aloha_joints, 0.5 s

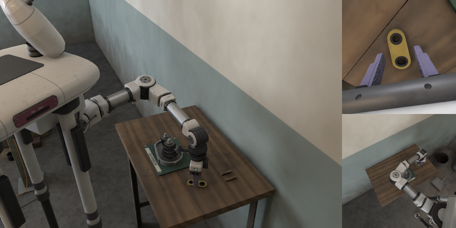R joints 11 94 101 105 89 79 -46, 462 -435 32, 0 1 -100, 94 34 0, 53. Torso joints 671. Base. Camera -414 -872 976, 71 45 -53, 52 -85 -3
[0.200, 1.639, 1.767, 1.839, 1.555, 1.372, -0.801, 0.48, 0.671, 0.000, 0.000, 0.000]

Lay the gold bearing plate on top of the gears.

[0.203, 1.617, 1.796, 1.834, 1.584, 1.349, -0.790, 0.48, 0.671, 0.000, 0.000, 0.000]
